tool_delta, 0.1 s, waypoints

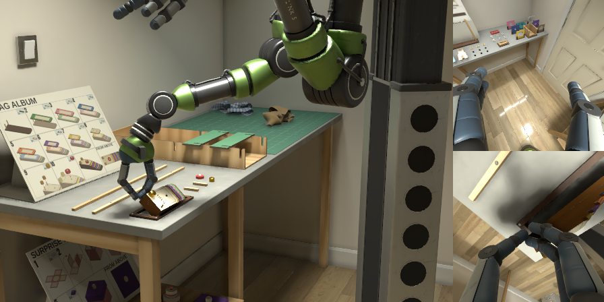R -229 489 1541, 0 100 0, 88 0 47, 0, tips 0 -9 145, 12 9 145, -12 1 142. L -141 23 1008, -73 57 -38, -47 -1 88, 126, tips 0 75 145, 12 -74 147, -12 -74 147. Base. Camera 547, 0 24 97, 100 0 0

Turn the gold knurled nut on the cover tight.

R497504501500500464517t500492501i500508501m500517505 L500500500500499499500 B500500500
